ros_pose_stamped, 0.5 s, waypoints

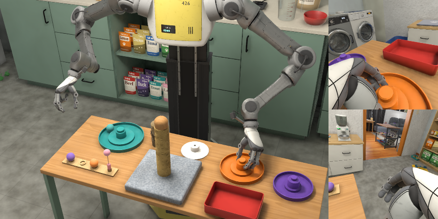R 394 -479 853, 36 26 -90, 61 -79 2, 44, tips 14 20 134, 26 81 136, 7 80 136, -11 44 71. L 516 355 759, 33 -34 -88, -72 -70 0, 42, tips 14 -22 134, 26 -80 136, 7 -80 135, -11 -43 70. Camera 1925 423 1988, -79 -23 -56, -24 97 -4
right_pose: {position: {x: 0.3937, y: -0.4791, z: 0.8534}, orientation: {x: -0.921, y: -0.318, z: -0.217, w: 0.067}}
right_gripper: {position: 0.0439}
right_thumb: {thumb_x: 0.0136, thumb_y: 0.0204, thumb_z: 0.1340}
right_index: {index_x: 0.0261, index_y: 0.0806, index_z: 0.1356}
right_middle: {middle_x: 0.0070, middle_y: 0.0805, middle_z: 0.1355}
right_ring: {ring_x: -0.0109, ring_y: 0.0437, ring_z: 0.0713}
left_pose: {position: {x: 0.5160, y: 0.3547, z: 0.7595}, orientation: {x: 0.893, y: -0.376, z: 0.226, w: 0.098}}
left_gripper: {position: 0.0415}
left_thumb: {thumb_x: 0.0139, thumb_y: -0.0221, thumb_z: 0.1338}
left_index: {index_x: 0.0255, index_y: -0.0800, index_z: 0.1358}
left_middle: {middle_x: 0.0068, middle_y: -0.0796, middle_z: 0.1350}
left_ring: {ring_x: -0.0111, ring_y: -0.0435, ring_z: 0.0702}

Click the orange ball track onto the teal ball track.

right_thumb: {thumb_x: 0.0133, thumb_y: 0.0206, thumb_z: 0.1341}
right_middle: {middle_x: 0.0069, middle_y: 0.0802, middle_z: 0.1355}
right_ring: {ring_x: -0.0109, ring_y: 0.0437, ring_z: 0.0714}
left_pose: {position: {x: 0.5166, y: 0.3505, z: 0.7746}, orientation: {x: 0.891, y: -0.382, z: 0.224, w: 0.099}}
left_gripper: {position: 0.0247}
left_thumb: {thumb_x: 0.0192, thumb_y: -0.0665, thumb_z: 0.1166}
left_index: {index_x: 0.0236, index_y: -0.0556, index_z: 0.1284}
left_middle: {middle_x: 0.0058, middle_y: -0.0572, middle_z: 0.1268}
left_ring: {ring_x: -0.0111, ring_y: -0.0440, ring_z: 0.0642}
